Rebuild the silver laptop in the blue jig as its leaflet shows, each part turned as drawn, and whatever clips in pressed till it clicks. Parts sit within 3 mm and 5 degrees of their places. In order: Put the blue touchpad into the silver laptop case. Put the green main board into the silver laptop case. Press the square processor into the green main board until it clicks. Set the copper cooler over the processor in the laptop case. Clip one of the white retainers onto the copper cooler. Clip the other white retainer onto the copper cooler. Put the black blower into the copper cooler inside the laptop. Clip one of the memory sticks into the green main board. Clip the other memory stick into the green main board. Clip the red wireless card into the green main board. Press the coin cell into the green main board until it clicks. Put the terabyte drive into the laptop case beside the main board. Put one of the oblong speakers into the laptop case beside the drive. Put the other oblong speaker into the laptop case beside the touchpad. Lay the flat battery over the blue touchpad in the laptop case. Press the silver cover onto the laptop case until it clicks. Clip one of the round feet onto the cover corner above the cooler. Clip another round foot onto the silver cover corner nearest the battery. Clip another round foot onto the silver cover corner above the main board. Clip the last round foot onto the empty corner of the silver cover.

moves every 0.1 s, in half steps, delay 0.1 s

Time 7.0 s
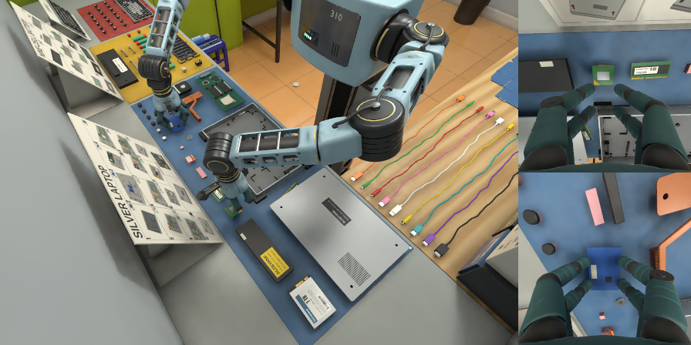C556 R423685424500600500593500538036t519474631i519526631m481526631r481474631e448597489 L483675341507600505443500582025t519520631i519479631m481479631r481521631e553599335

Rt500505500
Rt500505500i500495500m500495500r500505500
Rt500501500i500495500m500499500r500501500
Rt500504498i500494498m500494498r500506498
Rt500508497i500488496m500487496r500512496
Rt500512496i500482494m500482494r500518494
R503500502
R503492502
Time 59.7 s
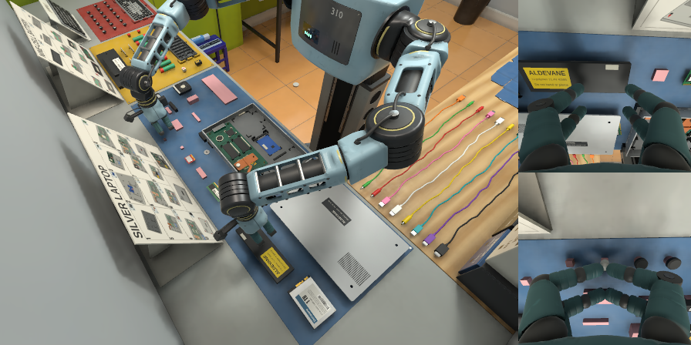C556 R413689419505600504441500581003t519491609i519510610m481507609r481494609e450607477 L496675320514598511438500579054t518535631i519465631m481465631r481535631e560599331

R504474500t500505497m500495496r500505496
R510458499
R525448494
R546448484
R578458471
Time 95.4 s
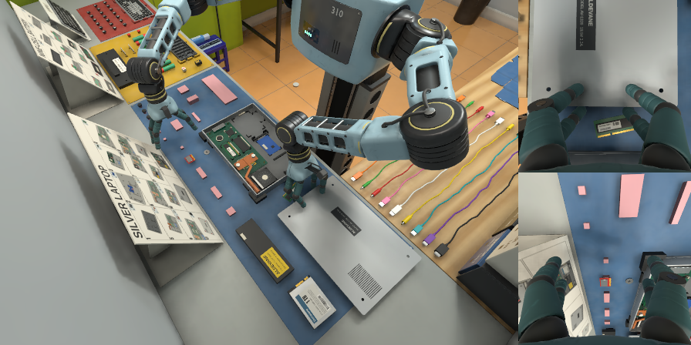C556 R429674400511598486581499558112t519434631i519566631m481566631r481434631e449604479 L534682346525591467420500440056t518536631i519464632m481465631r481535631e573593326

L516498482e528508494
L512500489e522516495
L507500493e517518496
hold
hold
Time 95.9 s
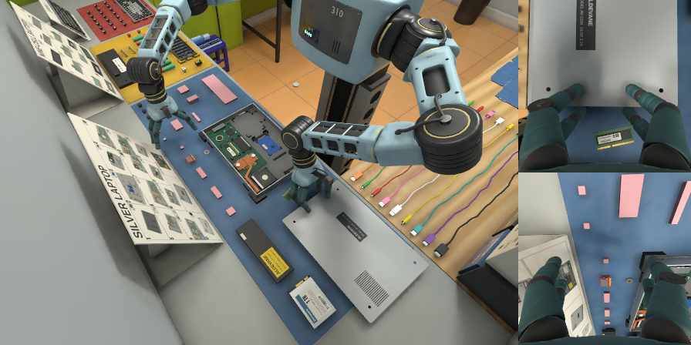C556 R429674400510598486581499558112t519434631i519566631m481566631r481434631e449604479 L537682343525591467420500440056t518536631i519464632m481465631r481535631e579595325

hold
L497496505502498504500
L492492509506494506500
L483482515510488511500
L474476522515484514500
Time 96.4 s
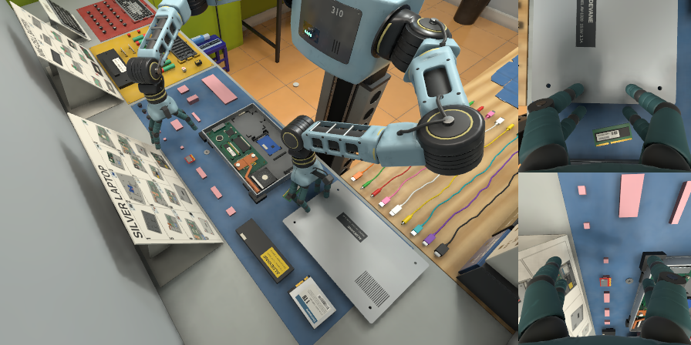C556 R429674400510598486581499558112t519434631i519566631m481566631r481434631e449604479 L536681343524592469421500439056t518536631i519464632m481465631r481535631e580595325

L470470526517480518500
L467472526520478517500
L471476524518480516500
L476482520516482512500
L483490515511488509500
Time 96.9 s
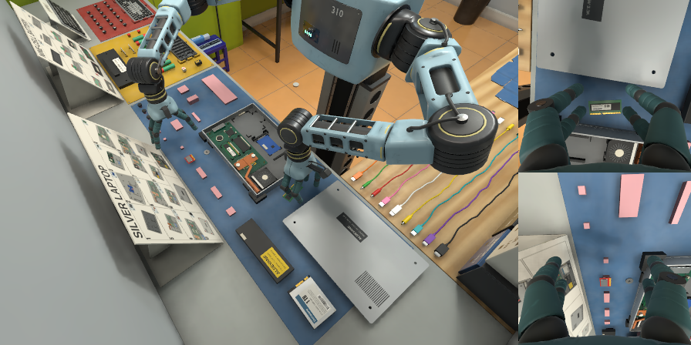C556 R429674400510598486581499558112t519434631i519566631m481566631r481434631e449604479 L529676349516597484431499427056t518536631i519464632m481465631r481535631e583594324

L491496511
L497498505503498502500
L501500503502498501500
hold
hold
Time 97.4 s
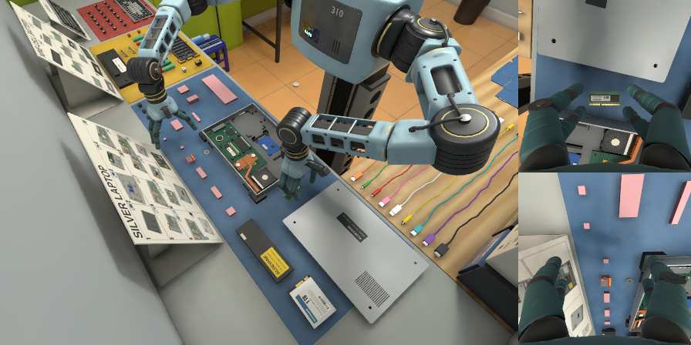C556 R429674400510598486581499558112t519434631i519566631m481566631r481434631e449604479 L527675351513598489435500424056t518536631i519464632m481465631r481535631e584595324

hold
L502510501
L503520502
L503532502499502502500
L502538501
L502540501
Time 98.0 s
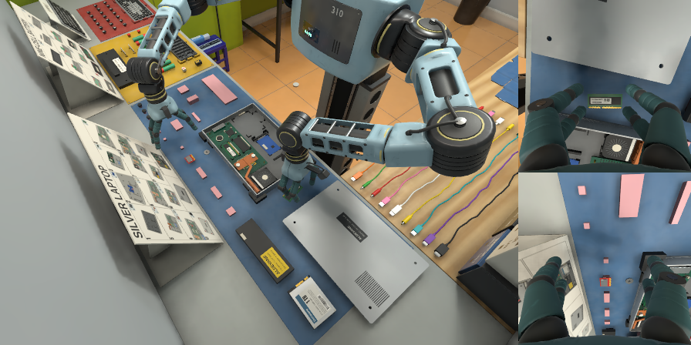C556 R429674400510598486581499558112t519434631i519566631m481566631r481434631e449604479 L527679351513599489434500425056t518536631i519464632m481465631r481535631e583596324

L502538501
L502530501
L502520501
hold
hold
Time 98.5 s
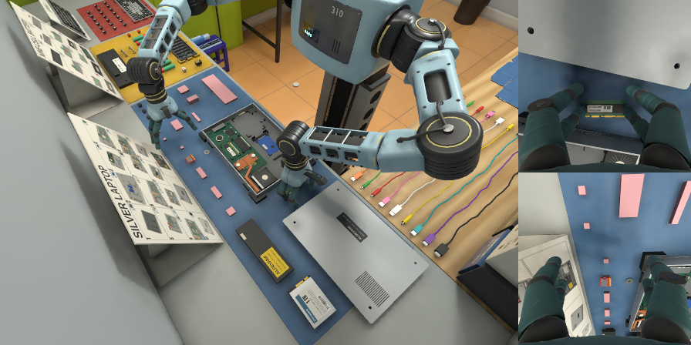C556 R429674400510599486581499558112t519434631i519566631m481566631r481434631e449604479 L527686351513599489434500425056t518536631i519464632m481465631r481535631e581599325

hold
L502504501t500495500i500505499m500505500r500495500
hold
Lt500495500
Lt500495500i500505500r500495500
Lt500495500i500505500m500505500r500495500
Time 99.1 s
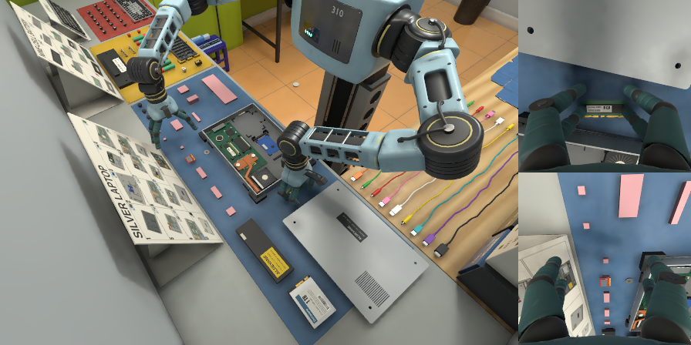C556 R429674400510598486581500558112t519434631i519566631m481566631r481434631e449604479 L527686351512599489434500425047t518532631i519468631m481465631r481533631e582599325

Lm500500501
Li500503500m500500501r500495500
Lm500501500r500495500
L502500501t500498500i500503500m500504500r500497500
L502492501t500494499i500508499m500510499r500492499
L502474501t500490498i500514497m500516498r500486497
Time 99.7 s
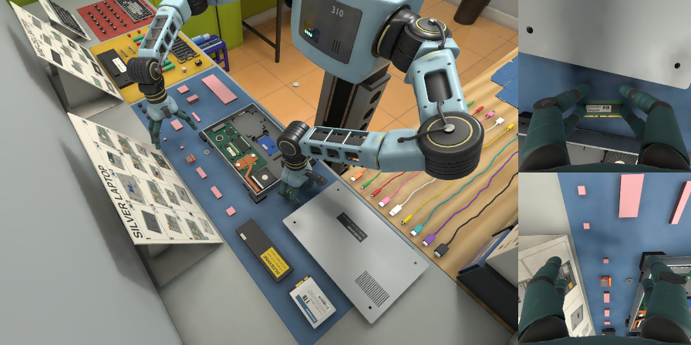C556 R429674400510598486581499558112t519434631i519566631m481566631r481434631e449604479 L527686351512599489434500425037t518526631i519473631m481465631r481530631e582599325

L497456505500504500500t500489497i500516495m500519496r500483495e501476498
L487442518502516501500t500505501i500495501m500508500r500496500
L472440532504532500500m500509500
L451452552506556502500m500510500r500495500
L432468566506576502500m500511499
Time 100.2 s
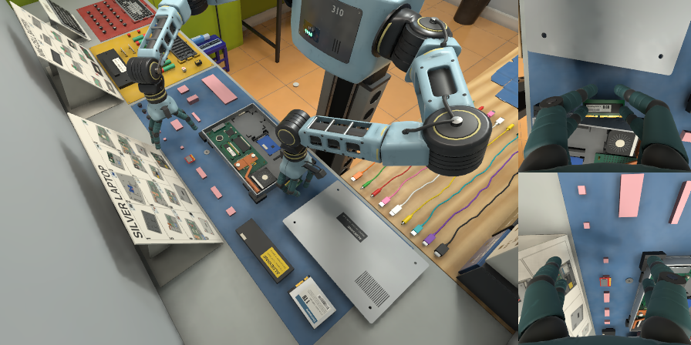C556 R429674400510599486581499558112t519434631i519566631m481566631r481434631e449604479 L525677353511599489428500431027t518523631i519480630m481468632r481530632e581595325

L420484577505588503500r500492499
L417494582505592503500m500511498r500491499e405494530
L415498586504596505500m500511498r500489498
L417498587504596505500m500512497r500488498
L417498587501596506500m500513497r500487497
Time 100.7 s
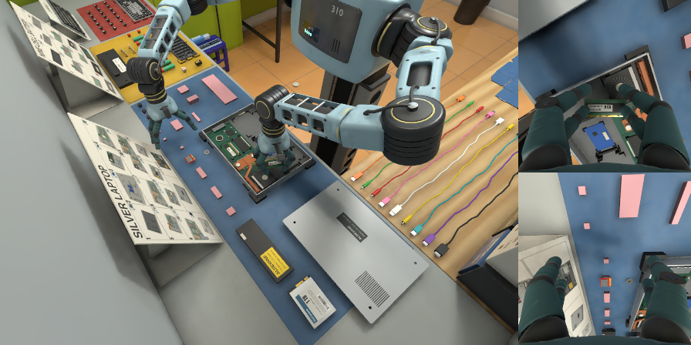C556 R429674400510599486581499558112t519434631i519566631m481566631r481434631e449604479 L507673369502599488401501488036t518526631i519474631m481470632r481532632e562593330

L415498586498596506500r500486497
L416500584496596507500m500514497r500485497
L418504581494594506500m500515496r500484496
L428514573494582506500m500516496r500483496
L442522558494566506500r500482496
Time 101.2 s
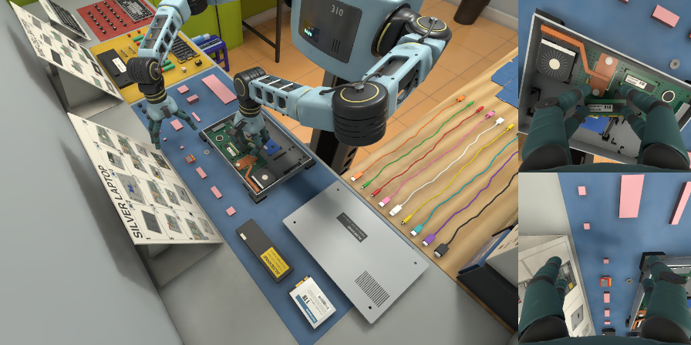C556 R429674400510598486581499558112t519434631i519566631m481566631r481434631e449604479 L488673387492599489418499557036t518526631i519474631m481470632r481532632e544594342

L464524539497542505500m500517495r500481495
L483520520498522503500m500518495r500480495
L494512506m500519495
L500506500m500520495r500479494
Lm500521494r500478494
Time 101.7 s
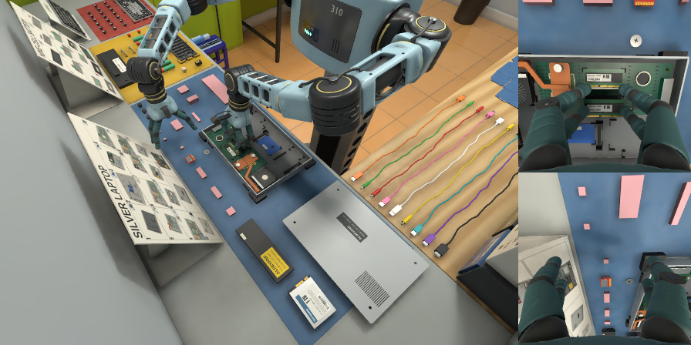C556 R429674401511598486581499558112t519434631i519566631m481566631r481434631e449604479 L480678396486599490440500580036t518526631i519474631m481469632r481531632e537597349

Lr500477494
Lm500522494r500476493
Lm500523493
Lm500524493r500475492
Lm500525492r500474492
L504498498m500526492r500473492
Lr500472491
L503498499m500527491
Lm500528491r500471490
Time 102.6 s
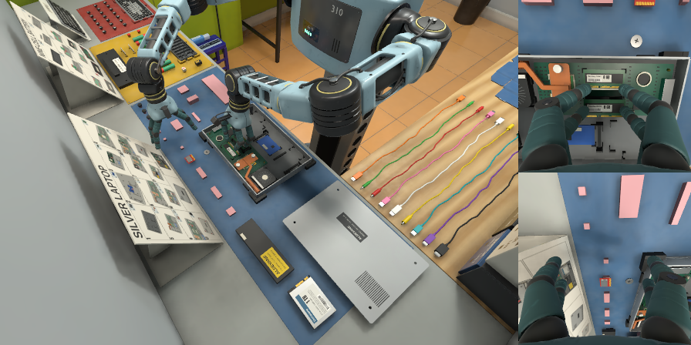C556 R429674401511598486581499558112t519434631i519566631m481566631r481434631e449604479 L480678396486598490440500580036t518526631i519474631m481469632r481531632e537597349

Lm500529490r500470490
Lr500469489
L503502499m500530490
L502504497m500531489r500468488
L503508495m500532489r500467488
L502510497m500533488r500466487
L501510498
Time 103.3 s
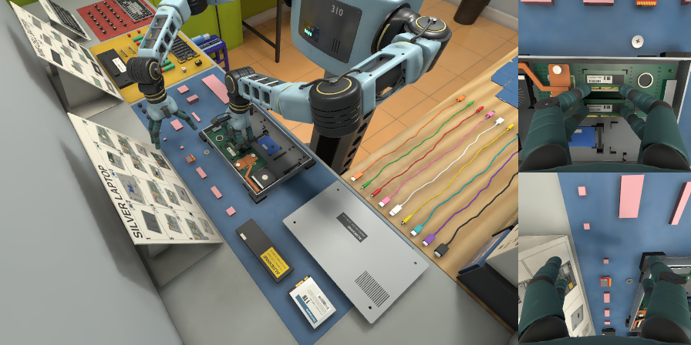C556 R429674401511598486581499558112t519434631i519566631m481566631r481434631e449604479 L480679395486598490440500580036t518526631i519474631m481469632r481531632e537598349

L503510499m500534487r500465486
L503510499m500535487r500464486
L503510499m500535486r500464485
Lm500536486r500463485
L502506501m500537485r500462484
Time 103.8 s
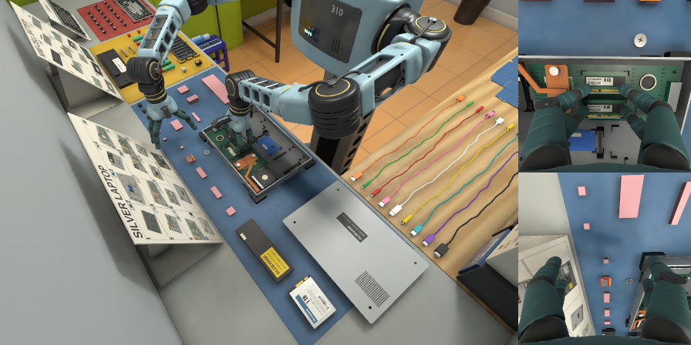C556 R429674401510598486581500558112t519434631i519566631m481566631r481434631e449604479 L480681395486598490440500580036t518526631i519474631m481469632r481531632e537599349

hold
Lm500538484r500461484
Lm500539484
Lr500461484
L503506499m500540483r500460483
L503510499m500541483
L503514499r500459483
L503518499m500542482
L503522499r500458482
L503526499m500543482
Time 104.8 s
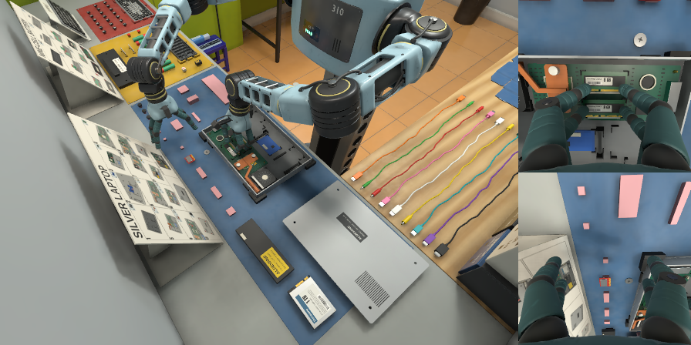C556 R429674401510598486581500558112t519434631i519566631m481566631r481434631e449604479 L480681395486599490440500580036t518526631i519474631m481469632r481531632e537599349

L503528499
L503530499
hold
Lm500543482
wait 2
L503524499
L503520499
hold
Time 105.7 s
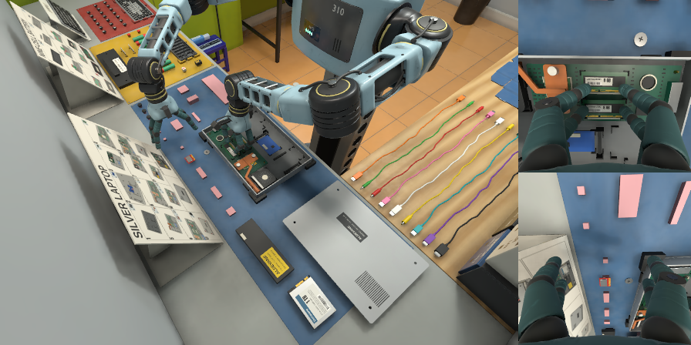C556 R429674401510598486581500558112t519434631i519566631m481566631r481434631e449604478 L480681395487599490440500580036t518526631i519474631m481468632r481530631e537600350

hold
Rt500506500i500494500m500494500r500506500 L503508499t500507500i500492500m500537485r500464486
R502500497t500512500i500488500m500488500r500512500 L503498499t500510500i500489500m500534487r500468488
R508500491i500488500r500512500 L503496499m500533488r500469488
R514498485t500511500i500489500m500489500r500511500 Lt500505500m500532488r500470489
R520498480t500511500i500489500m500489500r500511500 L503494502m500531488r500471489
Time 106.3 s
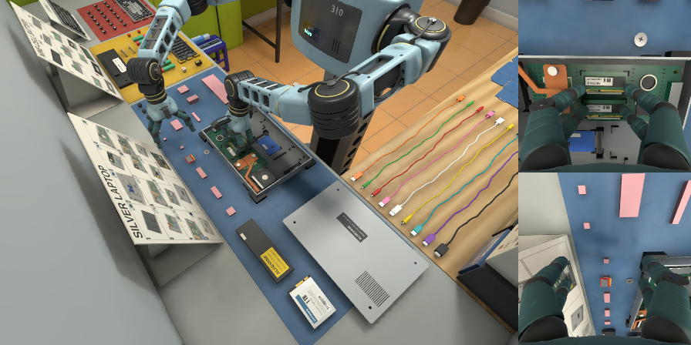C556 R429674400511598486581499558096t519444632i519556631m481556632r481444631e449604478 L480681395487599490440500580053t518535631i519466631m481468632r481531631e537600349

R522498476t500511498i500489497m500489498r500511497 L503492502m500530489r500472490
R523500474t500511492i500489492m500489493r500511492 L502490501m500529489r500473490
R522500473t500513485i500487486m500488487r500514486 L503486499m500527490r500473490
R522500473t500515483i500484483m500484483r500516483 L504480498r500474491
R523498474t500512486i500487486m500487485r500513486 L506472494500498500500m500525491r500475491
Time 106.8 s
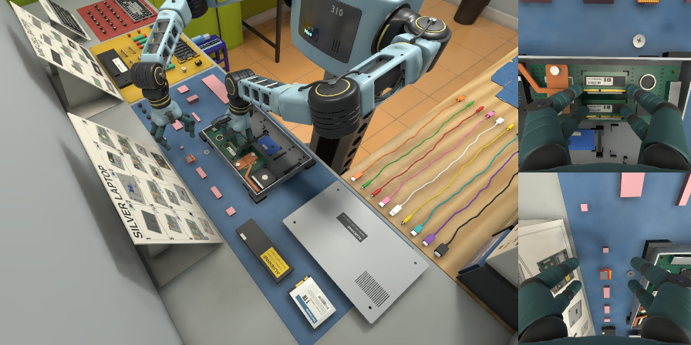C556 R433674395511599486581499558063t519461624i519540625m481540626r481460625e450604474 L479680395486598490440500580057t518536631i519464631m481469631r481531631e537599349

R523498474t500509491i500490490m500490489r500510490 L515462476502490501500r500476492
R523498474t500508495i500492494m500492493r500508494 L525458449504482500500m500523492r500476492e535468463
R524500473t500501500i500498499m500498499r500502499 L541468410507468500500m500519493r500475492e561476441
R525500471499500502500t500504497i500492496m500492496r500508496 L555484376508458498500m500512496
R526498469t500502500i500498499m500498499r500502499 L567494353510450499500m500498501r500476495
